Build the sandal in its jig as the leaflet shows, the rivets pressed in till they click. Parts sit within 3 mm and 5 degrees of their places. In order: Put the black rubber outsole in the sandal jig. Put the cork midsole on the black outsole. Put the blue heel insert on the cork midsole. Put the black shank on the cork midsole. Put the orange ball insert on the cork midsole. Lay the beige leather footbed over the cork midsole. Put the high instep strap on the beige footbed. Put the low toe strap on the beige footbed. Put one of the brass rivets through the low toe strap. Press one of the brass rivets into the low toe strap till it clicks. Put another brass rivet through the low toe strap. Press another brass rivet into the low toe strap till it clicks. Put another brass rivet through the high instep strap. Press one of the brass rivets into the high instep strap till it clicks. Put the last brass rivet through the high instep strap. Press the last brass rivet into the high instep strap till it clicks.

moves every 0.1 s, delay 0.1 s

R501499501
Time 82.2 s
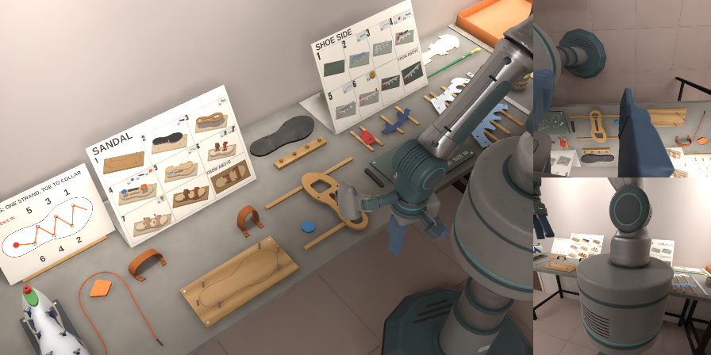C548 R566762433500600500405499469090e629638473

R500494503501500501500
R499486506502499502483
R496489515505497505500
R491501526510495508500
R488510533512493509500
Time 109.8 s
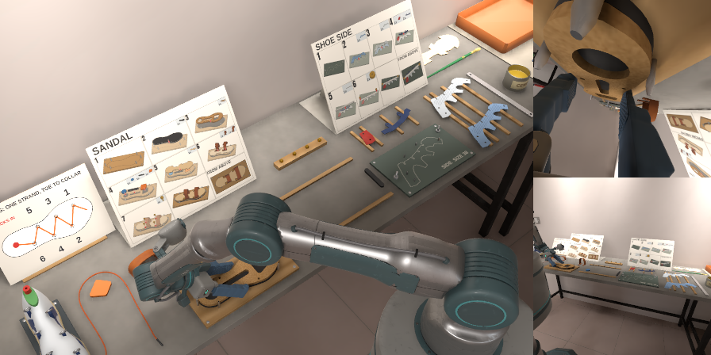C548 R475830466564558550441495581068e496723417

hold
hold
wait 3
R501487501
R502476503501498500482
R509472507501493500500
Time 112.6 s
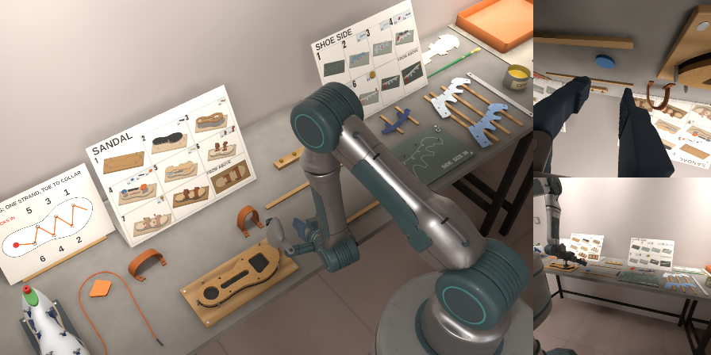C548 R519821497467557575407494463049e529691460

R510499505500491500500
R505499502
hold
hold
hold
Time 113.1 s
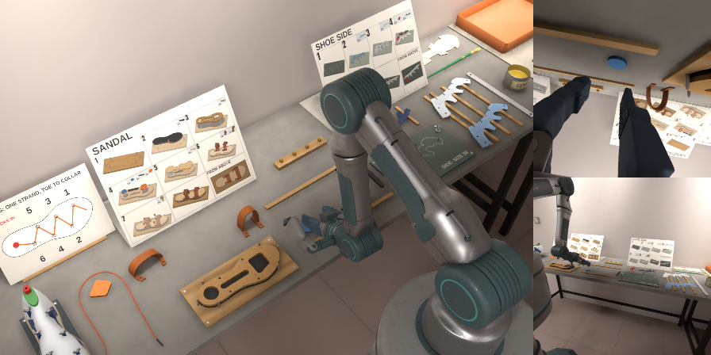C548 R524821499456557570413494450049e541692470

hold
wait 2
R498506504
R495515509
R492522513500500501500
R492524513
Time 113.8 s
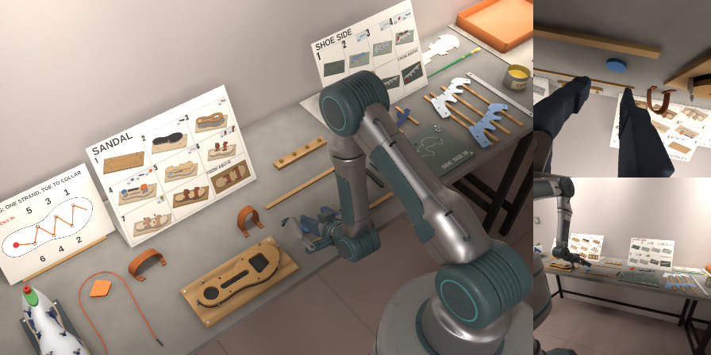C548 R523824501456557570413494451049e541695471

R495521508
R499514503
R502506501
R503501500
R502500500
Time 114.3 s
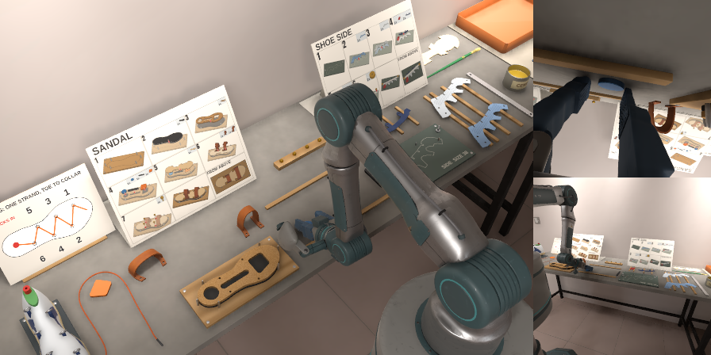C548 R520834506456556570413494451048e540704474

hold
R501500500499500500460
R501500500499500500460
R501499499500500500460
R500499499500500501460
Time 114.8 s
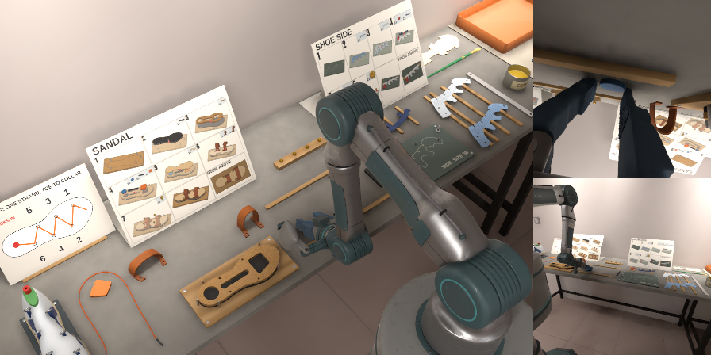C548 R521834506456557570413494451035e540704474

hold
hold
R501499499
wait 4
R500487498
R499474495500499500500
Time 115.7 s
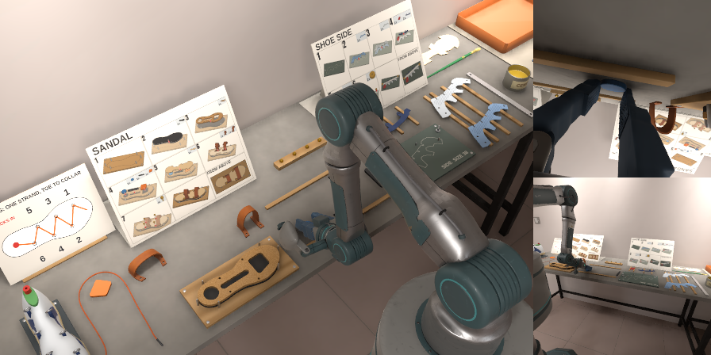C548 R521834506456557570413493451034e540704474

R493470481499494499500
R486474465499489499500
R481483454499485499500
R479491449498483499500
R478496448497482499500
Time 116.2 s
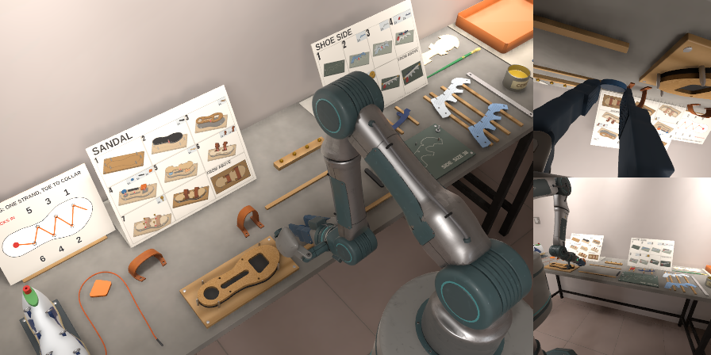C548 R514822490446559560423494437034e537692467

R477496448498482498500
R473496450498481498500
R468495453498481498500
R464496458498480498500
R461496463498480498500
